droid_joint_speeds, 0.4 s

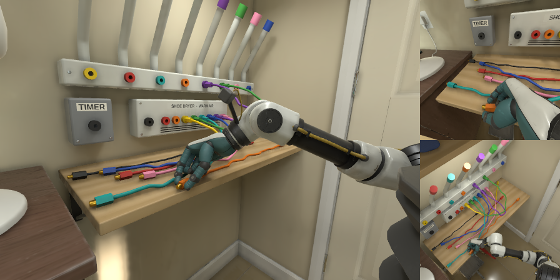R joints -1 31 124 35 -61 54, 478 -247 797, 21 61 -76, 93 -37 -4, 10, tips 14 29 124, 15 65 126, 6 43 74, -10 40 66, -22 39 59. Torso joints 255. Base. Camera 258 113 979, 40 -90 -20, -91 -41 3

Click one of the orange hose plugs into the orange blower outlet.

[-0.01, 0.37, -0.16, 0.62, 0.25, -0.30, 0.90, 0.000, 0.000, 0.000, 0.000, 0.000, 0.000, 0.000, 0.000, 0.000, 0.000, 0.000, 0.000, 0.000, 0.000, 0.000, 0.000, 0.000, 0.000, 0.000]
